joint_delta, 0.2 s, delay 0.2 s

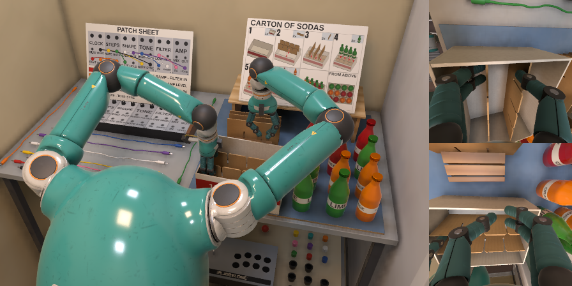R joints 123 73 -81 97 -77 96 -43, 529 -243 162, 2 -9 -100, 6 -99 9, 13, tips 0 -15 145, 12 15 146, -12 14 146. L joints 137 28 -89 105 -87 77 105, 414 -98 103, 29 -1 -96, 96 -3 29, 49, tips 0 34 145, 12 -32 147, -12 -33 146. Torso joints 391. Base. Camera -503 -353 955, 75 20 -63, 25 -97 -2

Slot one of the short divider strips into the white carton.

R512441464350515500717499t500500500m500500500 L501501501501500500500501t500500500i500500500m500500500 B500500500
